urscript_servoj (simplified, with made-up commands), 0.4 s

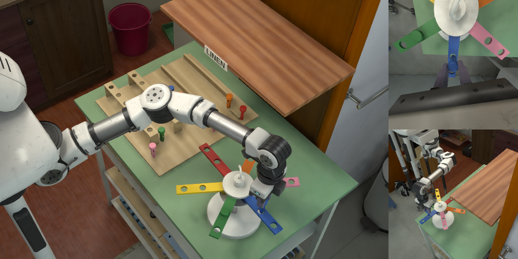R joints 10 108 90 67 73 97 -3, 676 -437 238, 1 0 -100, 96 26 1, 23. Torso joints 632. Camera 84 -879 1411, 39 50 -77, 80 -60 1
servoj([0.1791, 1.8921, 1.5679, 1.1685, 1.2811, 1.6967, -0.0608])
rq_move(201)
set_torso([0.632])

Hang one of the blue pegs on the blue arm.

servoj([0.1612, 1.8464, 1.5947, 1.2214, 1.3102, 1.6417, -0.0827])
rq_move(255)
